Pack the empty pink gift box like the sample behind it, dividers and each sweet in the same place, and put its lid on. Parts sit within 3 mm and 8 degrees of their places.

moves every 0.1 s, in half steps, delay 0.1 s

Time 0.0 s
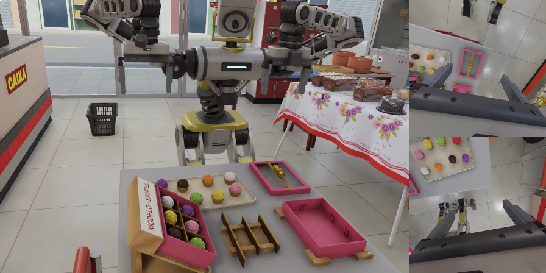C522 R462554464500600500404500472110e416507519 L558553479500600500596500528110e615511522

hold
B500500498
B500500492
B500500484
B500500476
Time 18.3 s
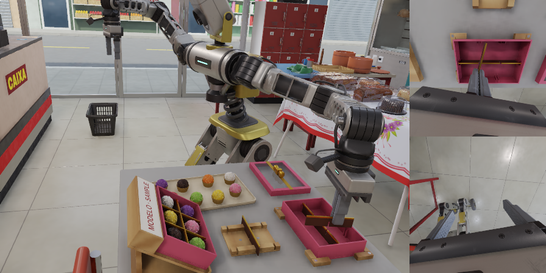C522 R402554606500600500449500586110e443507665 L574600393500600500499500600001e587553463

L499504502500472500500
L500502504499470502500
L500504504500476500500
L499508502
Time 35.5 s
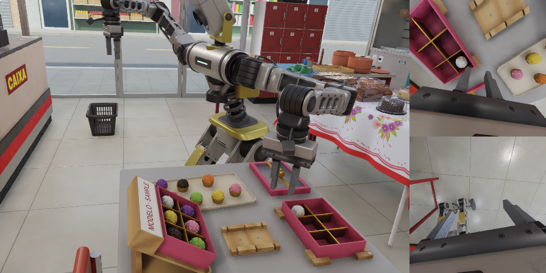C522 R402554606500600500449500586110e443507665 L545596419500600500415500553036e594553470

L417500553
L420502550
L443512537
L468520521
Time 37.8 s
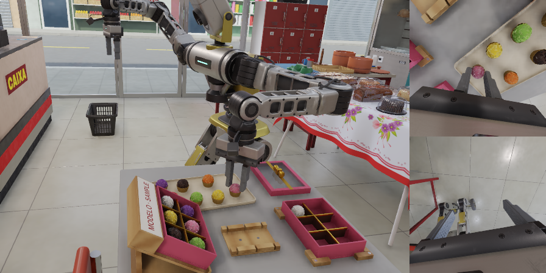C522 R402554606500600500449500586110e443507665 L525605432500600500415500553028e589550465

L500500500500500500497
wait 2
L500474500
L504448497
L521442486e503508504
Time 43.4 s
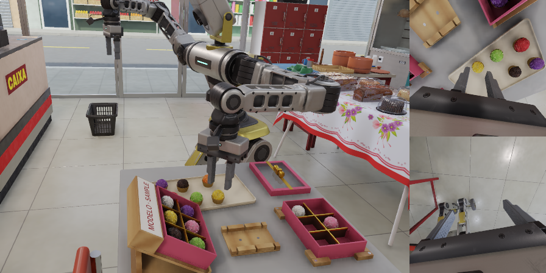C522 R402554606500600500449500586110e443507665 L513600423500600500415500553036e577547456

L500526500
L500522500
L500514500
L500508500
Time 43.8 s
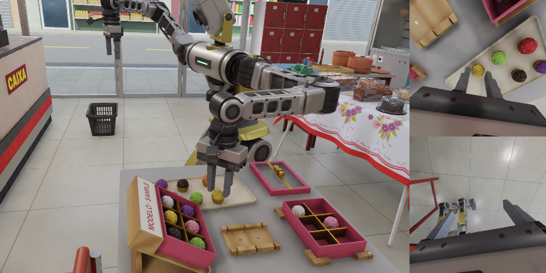C522 R402554606500600500449500586110e443507665 L513604423500600500415500553033e577547456

hold
hold
L500500500500500500497
L501500498500500500496
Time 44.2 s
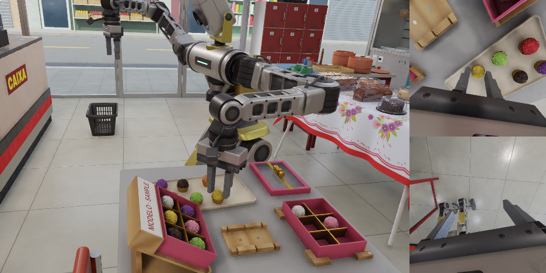C522 R402554606500600500449500586110e443507665 L513605423500600500415500553030e577547456

L501500498500500500497
L500500500
hold
L500500500500500500497
L500500500500500500496
L500500500500500500508
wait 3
L500474500
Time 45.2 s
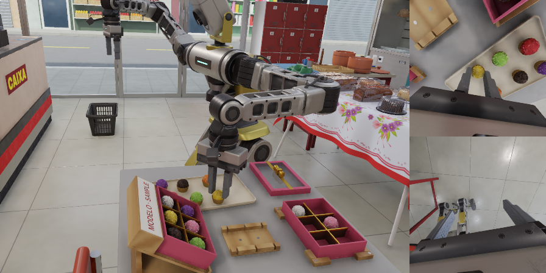C522 R402554606500600500449500586110e443507665 L513605423500600500415500553028e577547456

L503448499
L522442489
L545452476
L566474466
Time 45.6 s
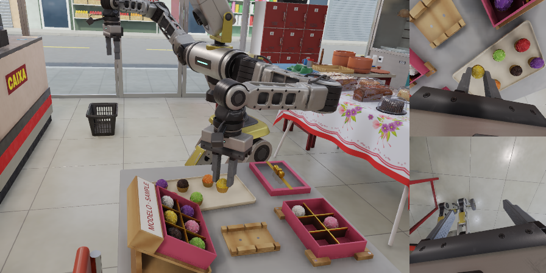C522 R402554606500600500449500586110e443507665 L516595421500600499415500553028e578547457

Re498500499 L580492457e530514521
L589500453
L589500453
L589500453
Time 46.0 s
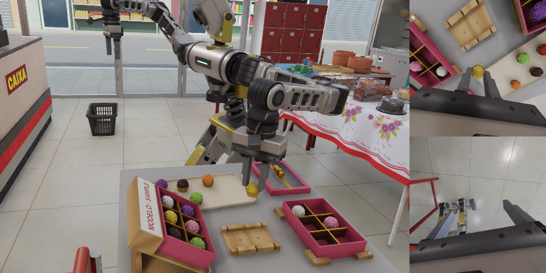C522 R402554606500600500449500586110e443507665 L537593411499600500415500553028e586550462

L588500452
L589500453
L586504455
L566520466
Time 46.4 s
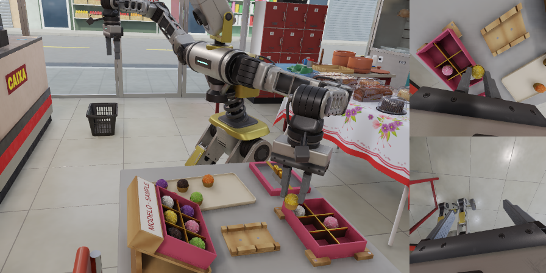C522 R402554606500600500449500586110e443507665 L557593400499600500415499553028e589550464

L543534475e498508499
L520538488
L505534496
L500532500
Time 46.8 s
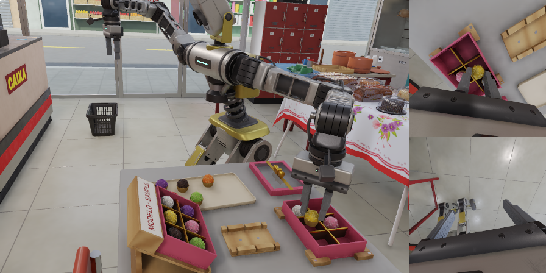C522 R402554606500600500449500586110e443507665 L563601397500600500415500553028e589551464

L500528500
L500518500
L500508500500500500510
L499502502500500500503
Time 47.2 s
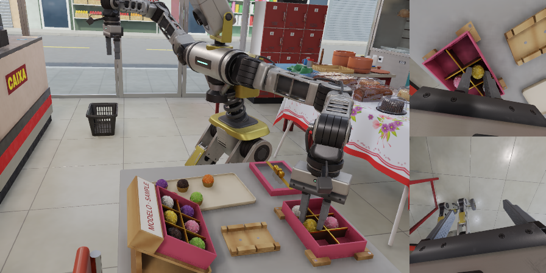C522 R402554606500600500449500586110e443507665 L563605397500600500415500553034e589551465

hold
hold
hold
hold
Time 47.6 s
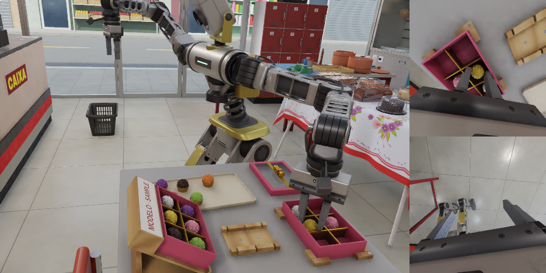C522 R402554606500600500449500586110e443507665 L563605397500600500415500553031e589551465

hold
L500484500
L497466501
L481458510
L460460519
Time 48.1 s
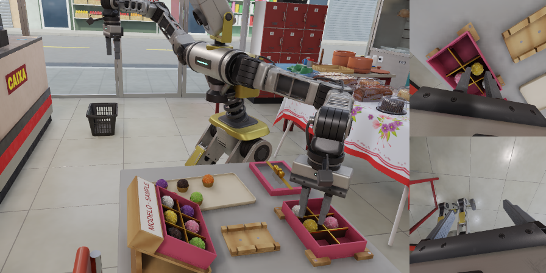C522 R402554606500600500449500586110e443507665 L561599398500600500415500553031e589551465

L434476533
L414492545
L404500551
L403500550
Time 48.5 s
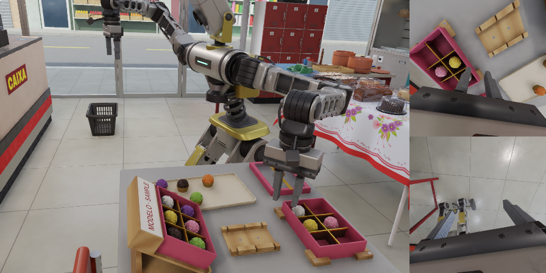C522 R402554606500600500449500586110e443507665 L546596406500600499415500553031e588550464

L405500549
L405500549502500501505
L405500549
L405500549
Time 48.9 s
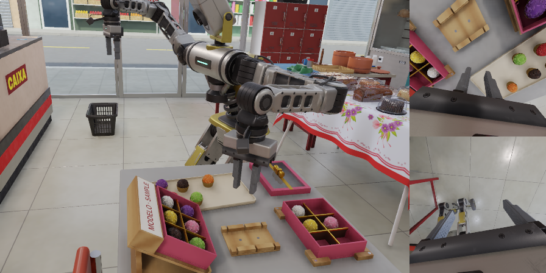C522 R402554606500600500449500586110e443507665 L525596417500600500415500553036e583548460

L405500549
L405500549
L405500549e439484474
Re500496500 L409500546e436480475
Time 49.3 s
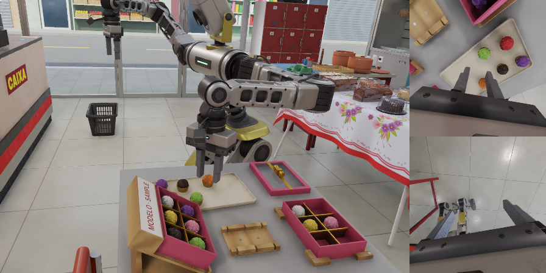C522 R402554606500600500449500586110e443507665 L501596429500600500415500553036e569545452

L434510534e450486484
L460520519
L482516508
hold
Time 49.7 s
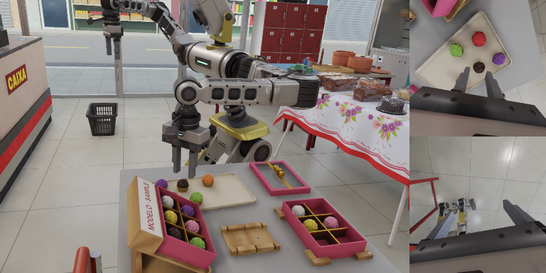C522 R402554606500600500449500586110e443507665 L490598434500600500415500553036e561543450

hold
hold
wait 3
L500512500
L500524500500500500497
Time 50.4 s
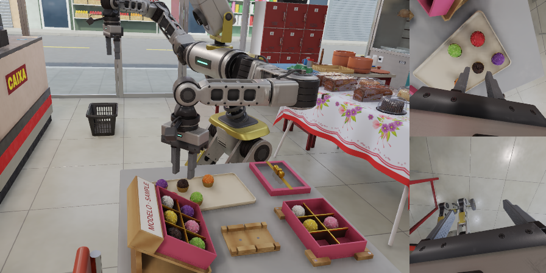C522 R402554606500600500449500586110e443507665 L490599434500600500415500553036e561543450

L500526500
L499522502
L499514502
L502508501
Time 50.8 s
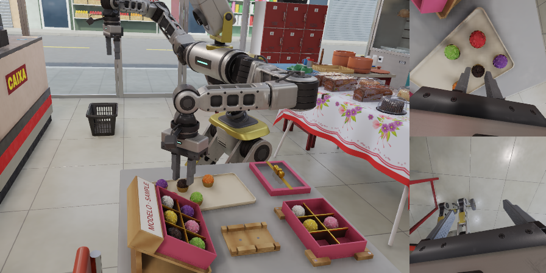C522 R402554606500600500449500586110e443507665 L490604434500600500415500553033e561544450

hold
L500500500
L498500499500500500497
L500500500500500500496
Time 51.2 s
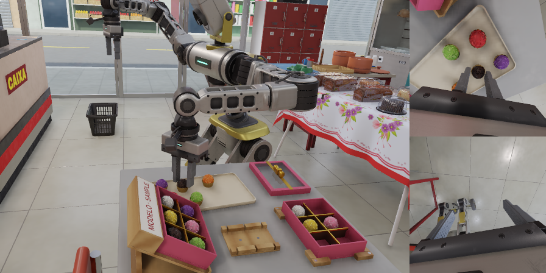C522 R402554606500600500449500586110e443507665 L490605434500600500415500553033e561544450

L500500500500500500497
hold
L500500500500500500497
hold
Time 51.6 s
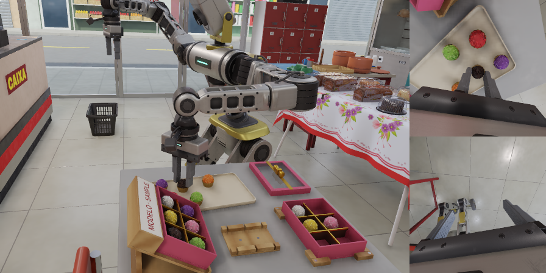C522 R402554606500600500449500586110e443507665 L490605434500600500415500553028e561544450

hold
hold
L500472500
L504448497
L520442488
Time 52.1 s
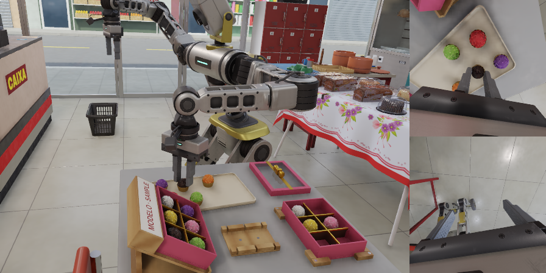C522 R402554606500600500449500586110e443507665 L490601434500600500415500553027e561544450

L542452473
L562472456
L576492448
L584500446
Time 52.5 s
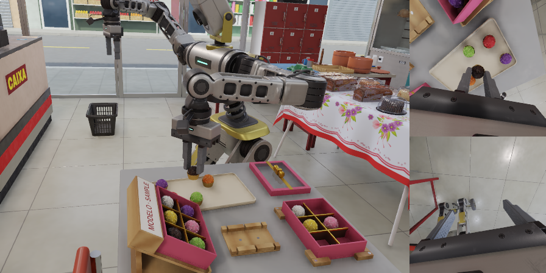C522 R402554606500600500449500586110e443507665 L501592427499600500415500553027e570545453

L585500444
L583500443
L585502444
L584500446
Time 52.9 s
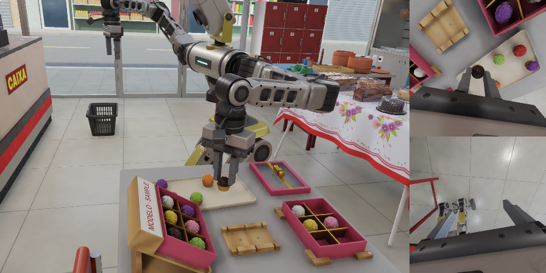C522 R402554606500600500449500586110e443507665 L520592415500600500415500553027e579547457

L582500445
L583500443
L583500443
L585500444498500499500
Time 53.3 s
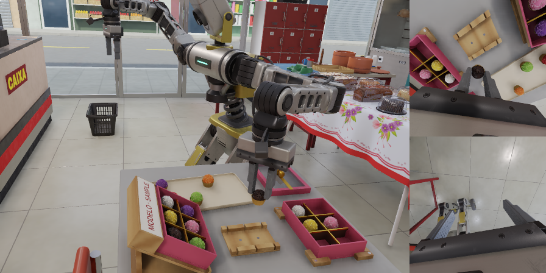C522 R402554606500600500449500586110e443507665 L536592404500600500415499553027e582548459

L582500445
L582500445
L580504445
L562518456
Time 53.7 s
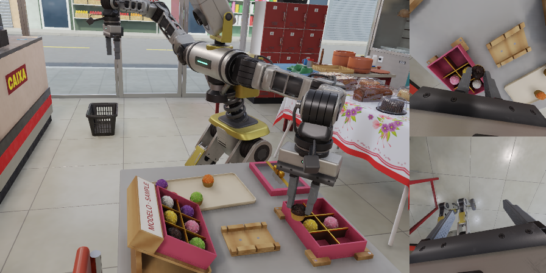C522 R402554606500600500449500586110e443507665 L555592391500600500415499553027e581547458

L540534472
L519538485
L504534493
L498532499
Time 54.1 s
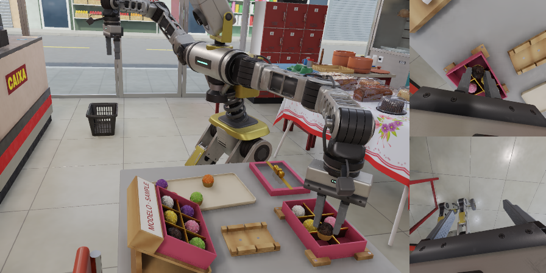C522 R402554606500600500449500586110e443507665 L565599385500600500415500553027e577547456

L500528500
L500518500
L500508500500500500503
hold
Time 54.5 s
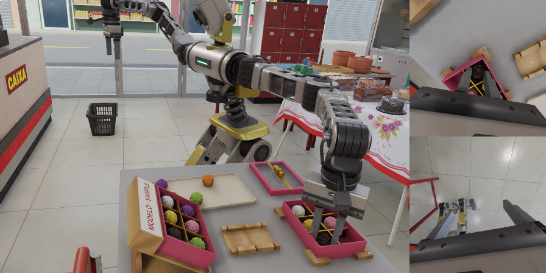C522 R402554606500600500449500586110e443507665 L565605385500600500415500553027e576547456

hold
hold
hold
hold
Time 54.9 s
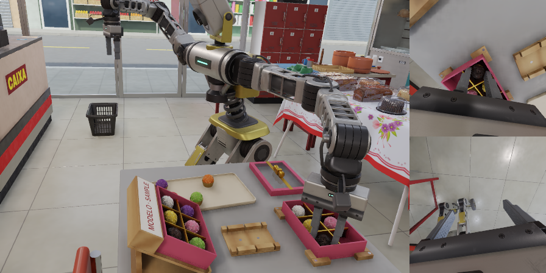C522 R402554606500600500449500586110e443507665 L565605385500600500415500553030e576547456

L500484500
L497468501
L484460509
L467460519
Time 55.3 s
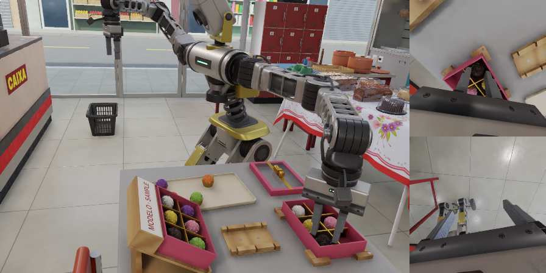C522 R402554606500600500449500586110e443507665 L565600385500600500415500553030e577547456

L442474532
L420492543
L412500548
L412500548
